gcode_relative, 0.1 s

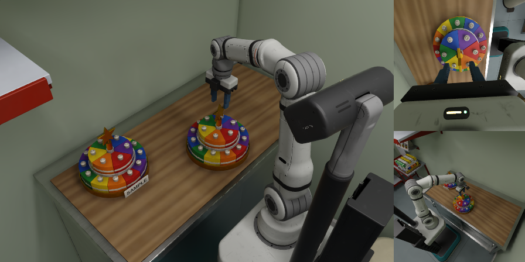R 461 -150 1145, 1 0 -100, -100 0 -1, 48. Base. Camera -180 646 1941, 51 -53 -68, -72 -69 0

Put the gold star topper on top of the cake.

G91 G1 X-4.1 Y1.4 Z13.9 A0.0 B0.0 C0.0 S83.5
